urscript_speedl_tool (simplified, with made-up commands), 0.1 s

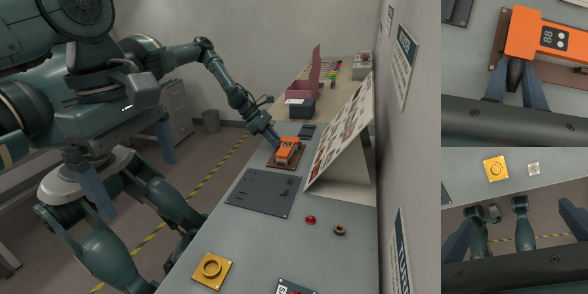R -139 178 264, 0 100 0, -48 0 -88, 110. L 138 422 745, 56 77 -31, -47 -1 -88, 20. Base. Camera 445, -8 48 87, 99 16 0

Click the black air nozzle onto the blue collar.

right: speedl(in_tool([0.000, 0.000, 0.000, 0.00, 0.00, 0.00]), a=5)
right: rq_move(0)
left: speedl(in_tool([-0.010, 0.002, -0.019, 0.00, 0.00, 0.00]), a=5)
left: rq_move(229)
set_base([-0.003, -0.001, 0.01])
